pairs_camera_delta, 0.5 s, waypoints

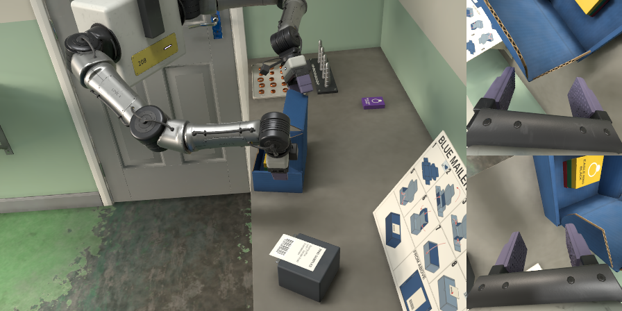R 130 25 1292, 18 47 86, 12 -88 46, 59. L 212 -194 1480, 28 95 -11, -14 15 98, 80. Base. Camera 1776, -11 -80 -59

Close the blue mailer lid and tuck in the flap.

R: position x=+8 y=-23 z=+30 rotation rx=+0.1 ry=-0.4 rz=+0.0 | L: position x=-8 y=+33 z=-27 rotation rx=+3.7 ry=-1.0 rz=+0.8 | base forward=+0 left=+0 turn_left=+0.0
